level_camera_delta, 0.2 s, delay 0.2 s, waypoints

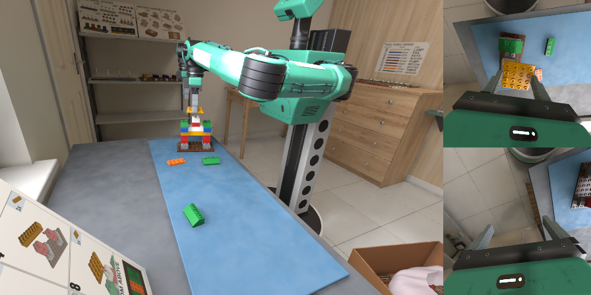R -177 210 1138, -1 100 1, 24 1 -97, 110. L -94 206 848, 0 100 -1, 12 -1 -99, 63. Base. Camera 401, 3 40 91, 100 -6 0

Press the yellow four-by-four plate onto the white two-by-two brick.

R500500499500500500500 L501515527501496500488 B501500499
